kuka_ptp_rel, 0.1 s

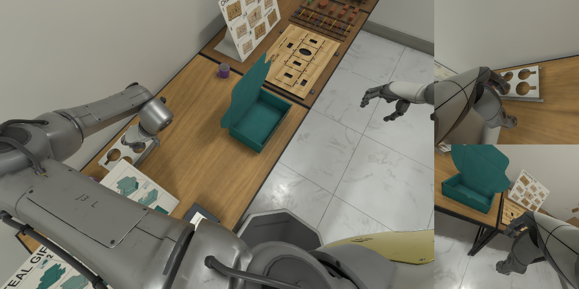R joints 5 60 -22 136 43 -65 24, 488 -300 933, 0 0 -100, 87 49 0, 66, tips 12 10 134, 25 92 136, 6 92 136, -11 43 71. L joints 65 76 -96 93 -123 74 -51, 524 526 861, -1 -1 -100, -10 -100 1, 64, tips 12 -11 134, 26 -93 135, 7 -91 135, -11 -43 71. Torso joints 791. Base. Camera 171 275 1548, 41 -2 -91, -14 -99 -4

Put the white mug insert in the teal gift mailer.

R: PTP_REL {A1 0.23, A2 0.31, A3 0.27, A4 0.34, A5 0.45, A6 -0.31, A7 0.25}
R: GRIP(66.4)
L: PTP_REL {A1 0.28, A2 -0.11, A3 -0.98, A4 -4.67, A5 2.67, A6 -1.54, A7 -1.63}
L: GRIP(65.5)
L: SET_thumb({thumb_x 0.2, thumb_y -1.3, thumb_z 0.0})
SET_torso({t1 -3.9})
